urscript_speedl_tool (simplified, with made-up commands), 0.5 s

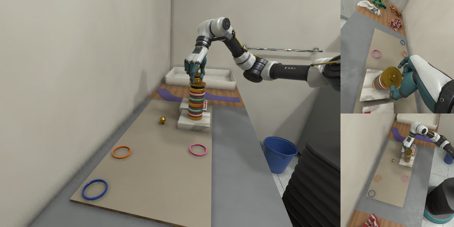R 122 208 736, 4 100 -2, -59 1 -81, 39, tips 16 11 116, 14 87 121, 6 43 74, -10 40 65, -22 39 60. Base. Camera 438, 1 45 89, 100 -2 0

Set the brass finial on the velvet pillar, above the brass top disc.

speedl(in_tool([-0.096, 0.010, -0.030, -0.03, -0.01, 0.71]), a=5)
rq_move(100)
set_thumb([0.001, -0.012, 0.005])
set_index([-0.001, 0.009, 0.001])
set_middle([0.000, 0.000, 0.000])
set_ring([0.000, 0.000, 0.000])
set_little([0.000, 0.000, 0.000])
set_base([0.000, 0.000, 0.000])
